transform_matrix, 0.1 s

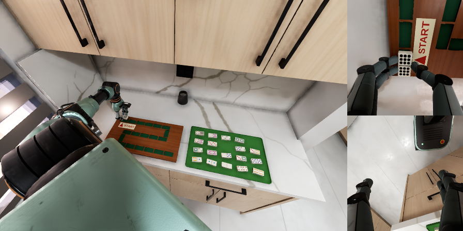R 226 -267 120, 0 -10 -99, 5 99 -10, 126, tips 0 -75 146, 12 74 147, -12 74 147. L 352 697 64, 0 0 -100, -89 -46 0, 23, tips 0 19 145, 12 -20 147, -12 -21 147. Base. Head 40 50. Camera 107 58 783, 50 41 -76, 64 -76 0
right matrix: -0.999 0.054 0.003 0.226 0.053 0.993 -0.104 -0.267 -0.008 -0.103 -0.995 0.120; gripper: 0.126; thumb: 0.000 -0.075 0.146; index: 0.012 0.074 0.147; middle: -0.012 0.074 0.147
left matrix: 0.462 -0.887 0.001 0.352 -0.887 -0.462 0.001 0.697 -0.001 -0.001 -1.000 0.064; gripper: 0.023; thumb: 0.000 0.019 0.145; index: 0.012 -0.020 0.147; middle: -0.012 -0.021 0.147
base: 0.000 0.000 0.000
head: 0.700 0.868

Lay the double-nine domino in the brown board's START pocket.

right matrix: -0.999 0.053 0.001 0.228 0.053 0.994 -0.100 -0.271 -0.007 -0.100 -0.995 0.119
left matrix: 0.462 -0.887 0.000 0.355 -0.887 -0.462 0.002 0.693 -0.001 -0.001 -1.000 0.066; gripper: 0.008; thumb: 0.000 0.012 0.143; index: 0.012 -0.014 0.145; middle: -0.012 -0.014 0.145
head: 0.697 0.868
